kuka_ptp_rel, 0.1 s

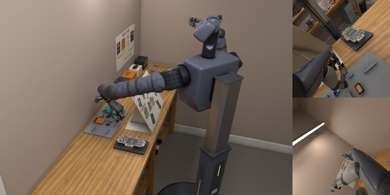R joints 35 34 18 130 48 -69 97, 527 -295 633, 63 77 11, 77 -64 5, 96, tips 15 -12 123, 21 106 124, 4 106 125, -13 107 122, -28 104 102. L joints 61 44 -86 59 -73 94 42, 462 335 62, -3 -1 -100, 87 50 -3, 21, tips 17 -21 107, 17 -71 108, 6 -44 67, -10 -42 60, -22 -41 54. Torso joints 827. Base. Camera -920 1058 1135, 71 -49 -50, -55 -83 4

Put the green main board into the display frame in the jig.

L: PTP_REL {A1 -0.23, A2 1.53, A3 -0.30, A4 3.10, A5 -0.96, A6 -0.05, A7 -2.58}
L: GRIP(17.9)
L: SET_thumb({thumb_x -0.7, thumb_y -1.1, thumb_z -0.5})
L: SET_index({index_x 0.0, index_y 0.9, index_z -0.1})
L: SET_ring({ring_x 0.1, ring_y 0.1, ring_z -1.2})
